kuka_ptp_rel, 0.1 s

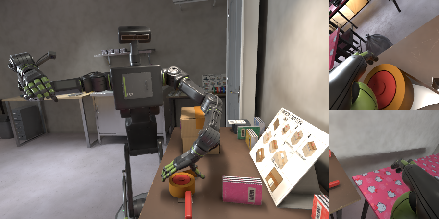R joints 78 73 -51 101 104 -62 15, 503 -290 424, 10 46 -88, 93 28 25, 96, tips 15 -36 106, 21 129 107, 4 130 108, -13 131 104, -31 125 84. L joints 59 30 -68 60 102 -76 -86, 509 146 50, -2 0 -100, 26 96 -1, 96, tips 15 33 109, 21 -126 111, 4 -127 111, -13 -128 108, -30 -122 87. Torso joints 466. Base. Camera 1223 -12 528, -96 13 -23, 15 99 -7

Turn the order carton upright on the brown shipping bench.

L: PTP_REL {A1 1.01, A2 1.15, A3 0.60, A4 2.55, A5 0.16, A6 -1.12, A7 2.16}
